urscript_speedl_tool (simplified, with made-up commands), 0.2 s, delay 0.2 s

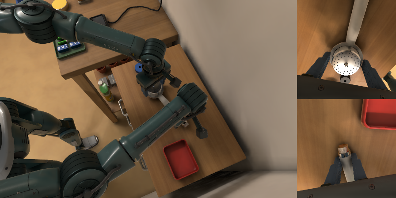R 88 620 175, -1 100 2, -79 1 -62, 23. L -8 603 296, -1 100 0, -78 -1 -63, 71. Base. Camera 636, -4 92 38, 100 5 0

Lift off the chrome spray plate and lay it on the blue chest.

right: speedl(in_tool([0.000, 0.000, 0.000, 0.00, 0.00, 0.00]), a=5)
right: rq_move(252)
left: speedl(in_tool([0.000, 0.000, 0.000, 0.00, 0.00, 0.00]), a=5)
left: rq_move(137)
set_base([0.000, 0.000, 0.00])
